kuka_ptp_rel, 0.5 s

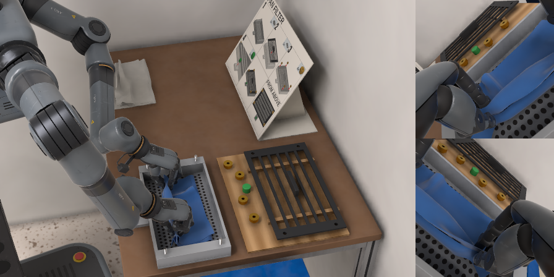R joints 23 110 -94 118 -54 -26 155, 334 -422 39, 6 0 -100, 99 -13 6, 0, tips 16 34 124, 24 51 125, 6 51 124, -14 42 56. L joints 62 -5 -101 83 16 -76 102, 376 -260 36, 7 -1 -100, -94 34 -7, 0, tips 16 -34 124, 24 -50 125, 6 -52 126, -13 -48 121. Torso joints 756. Base. Camera -52 -1447 1307, 32 68 -66, 90 -43 -1

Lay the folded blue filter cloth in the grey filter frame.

R: PTP_REL {A1 -0.12, A2 -1.01, A3 0.06, A4 -1.03, A5 0.25, A6 0.39, A7 -0.03}
R: GRIP(0.0)
L: PTP_REL {A1 -0.35, A2 -0.35, A3 -0.44, A4 -0.97, A5 -0.21, A6 0.61, A7 0.14}
L: GRIP(0.0)
